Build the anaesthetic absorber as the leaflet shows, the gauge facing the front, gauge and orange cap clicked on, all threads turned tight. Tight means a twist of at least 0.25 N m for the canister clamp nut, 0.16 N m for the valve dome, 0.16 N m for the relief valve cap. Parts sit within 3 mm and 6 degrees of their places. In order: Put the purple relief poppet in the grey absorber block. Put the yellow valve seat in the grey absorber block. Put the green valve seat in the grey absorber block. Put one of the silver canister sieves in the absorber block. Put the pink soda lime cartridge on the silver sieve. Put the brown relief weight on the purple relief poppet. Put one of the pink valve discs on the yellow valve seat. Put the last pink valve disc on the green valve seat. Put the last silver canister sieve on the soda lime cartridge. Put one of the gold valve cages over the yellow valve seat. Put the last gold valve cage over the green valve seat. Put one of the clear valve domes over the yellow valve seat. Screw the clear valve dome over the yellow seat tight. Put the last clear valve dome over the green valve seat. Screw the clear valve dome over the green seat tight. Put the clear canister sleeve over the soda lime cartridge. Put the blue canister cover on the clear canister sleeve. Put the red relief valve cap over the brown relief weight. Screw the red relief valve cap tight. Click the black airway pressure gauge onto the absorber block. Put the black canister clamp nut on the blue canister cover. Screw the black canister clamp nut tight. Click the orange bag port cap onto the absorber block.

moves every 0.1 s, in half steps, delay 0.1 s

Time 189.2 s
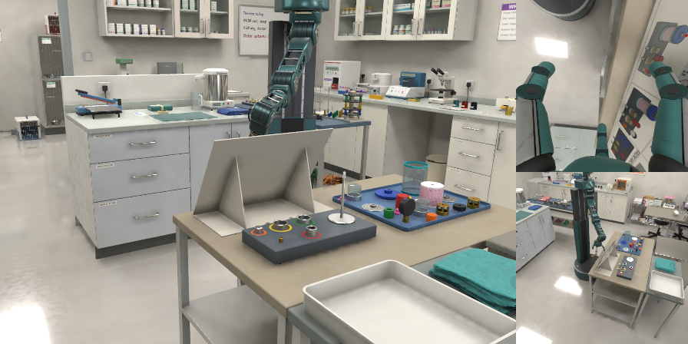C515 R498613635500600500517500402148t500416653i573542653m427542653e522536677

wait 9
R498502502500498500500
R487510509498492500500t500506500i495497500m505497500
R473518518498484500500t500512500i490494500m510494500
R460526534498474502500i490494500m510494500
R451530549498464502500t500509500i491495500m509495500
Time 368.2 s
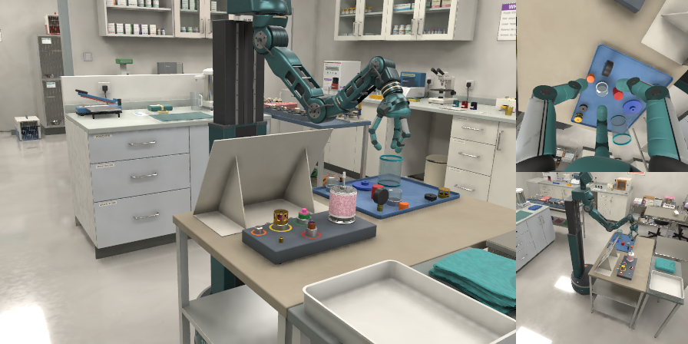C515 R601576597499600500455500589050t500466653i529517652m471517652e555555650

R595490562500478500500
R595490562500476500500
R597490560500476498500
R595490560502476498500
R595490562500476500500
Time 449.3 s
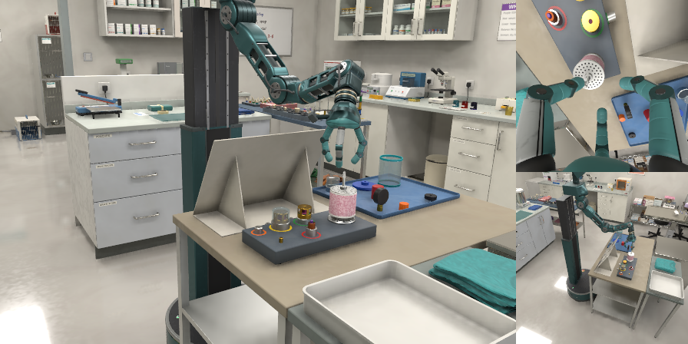C515 R557579565500600499530501596062t500461653i534520652m466520652e519537629

R577516583500490498500
R571516586502490500500
R565514590502490500500
R559514594500490500500
R552514597500492500500
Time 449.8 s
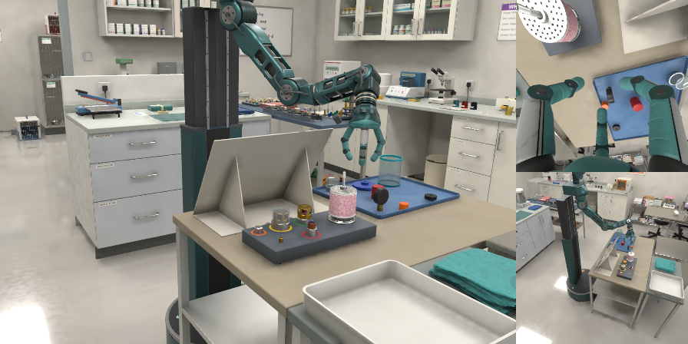C515 R577583588500600499521501598062t500461653i534520652m466520652e527540641

R544514603500492500500
R536514606502494498500
R524516608502496498500
R512514609
R496516610
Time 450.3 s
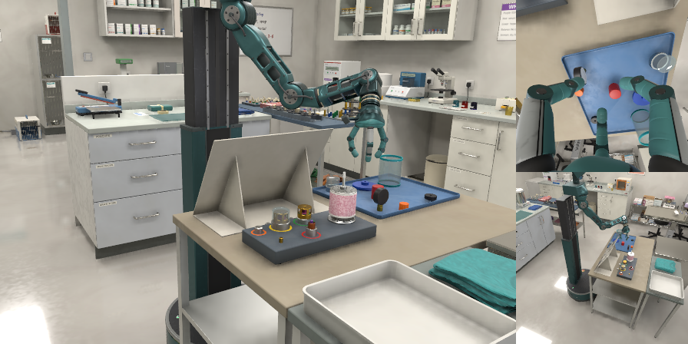C515 R586587616500600499515501599062t500461653i534520652m466520652e529544655

R480518609500502502500
R462524602500508502500
R448530593502512500500
R437542578502514500500
R434554562502514500500
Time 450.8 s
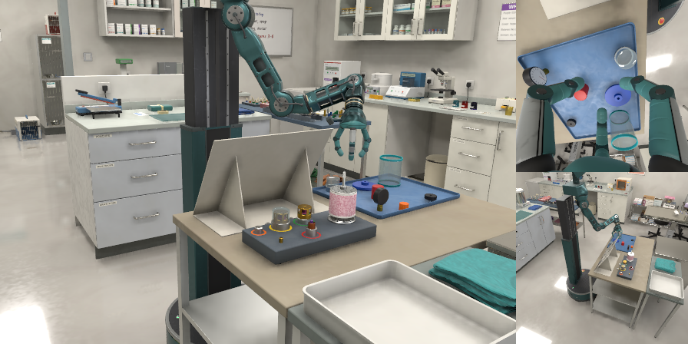C515 R578594643501600499521501598062t500461653i534520652m466520652e520553669

R445562543502512500500
R462564528502510500500
R481556515
R494542506
R498524500
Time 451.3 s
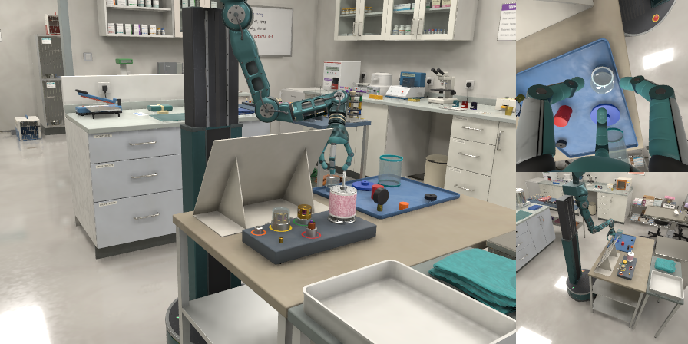C515 R567609652501600499530500596062t500461653i534520652m466520652e507559674

hold
hold
R500498500
hold
hold
R502508500
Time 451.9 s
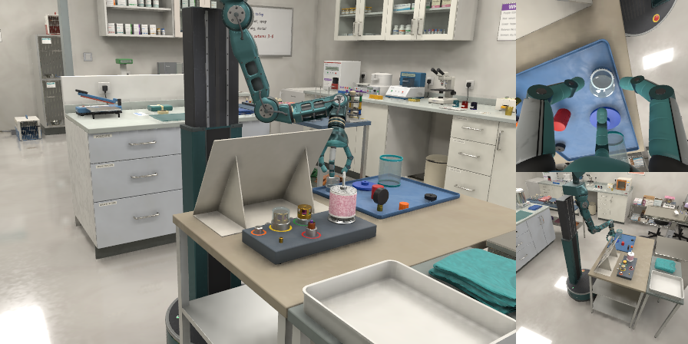C515 R567611652500600500529500596062t500461653i534520652m466520652e506559674

R502516500
R500522500
R500526500t500503500i498499500m502499500
R498522500t500508500i493496500m506496500
R500514500t500512500i490494500m510494500
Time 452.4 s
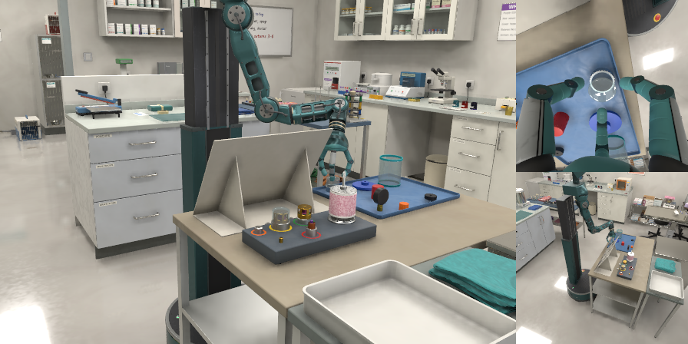C515 R567615652500600500529500596061t500461653i534520652m466520652e506559674

R500508500t500511500i490494500m510494500
Rt500505500i496498500m504498500
Rt500503499i497498499m502499499
Rt500509496i490494496m509495496
Rt500514494i483490492m517490492
Rt500516494i480489491m519489492
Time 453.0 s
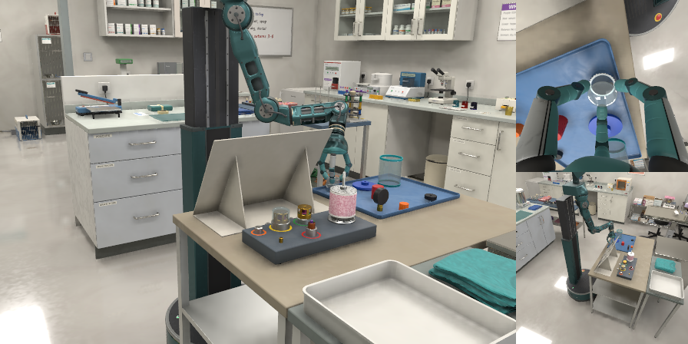C515 R567617652501600500529500596044t500471653i527515653m473516652e506559674

hold
hold
R500484498500500502500
R504466496
R516446493500498500500
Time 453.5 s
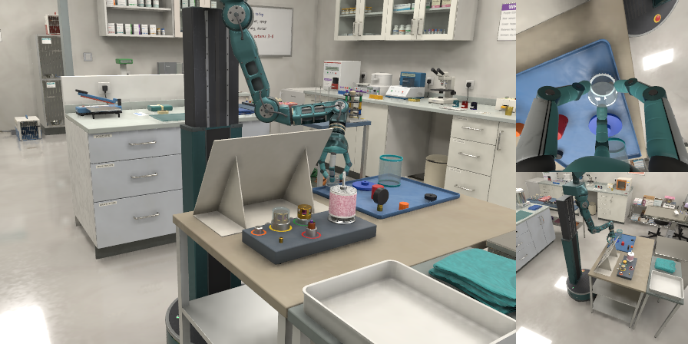C515 R567615652500600500529500596041t500472652i526515652m474515652e506559674

R527434486500496500500
R546430473500492500500
R561432457500490500500
R568442442500492500500
R562452428500494500500
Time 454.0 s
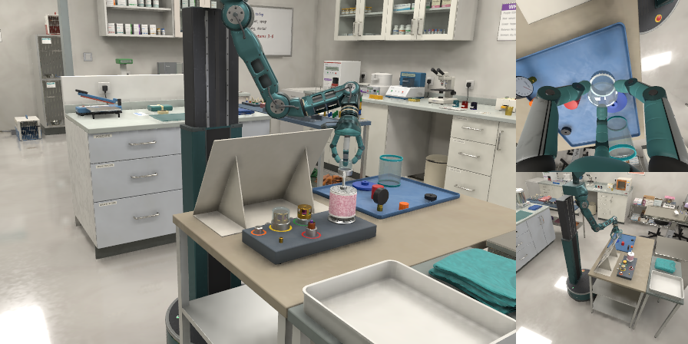C515 R578598644500600500524500597041t500472652i526515652m474515652e516555671

R547460413
R530466402500500500500
R512470397500504500500
R498472396498508498500
R482472397498510498500
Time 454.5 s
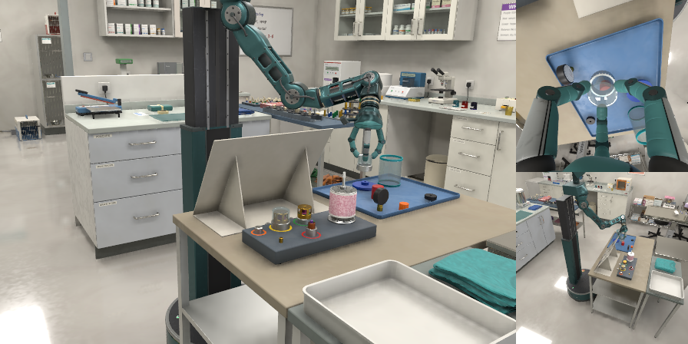C515 R587589620499600500524500597041t500472652i526515652m474515652e530545659

R472472400498512500500
R464472402500512500500
R456472403500512500500
R449472409498514500500
R443472413498514500500
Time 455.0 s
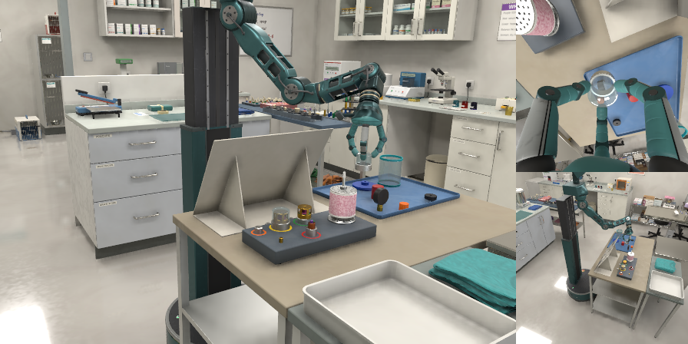C515 R578581593500600500534500594041t500472652i526515652m474515652e530539645

R437472416500514500500
R433472420500514500500
R428472424498514500500
R424472425498516500500
R420474429500516500500
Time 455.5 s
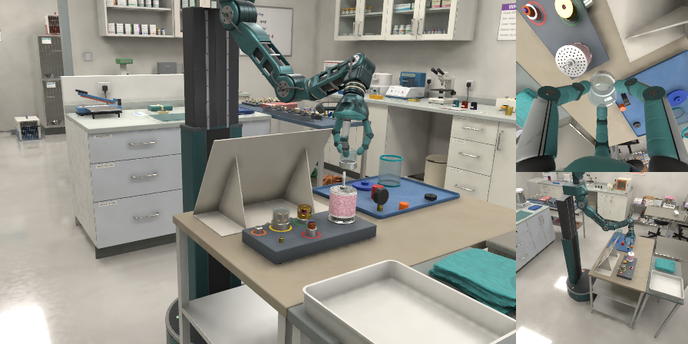C515 R560574571500600500546500589041t500472652i526515652m474515652e525536633

R416478433500516502500
R413486439500514502500m519491492
R413496443500514500500m519491492
R421516453500514500500m519491492
R432536462498512500500m519491492
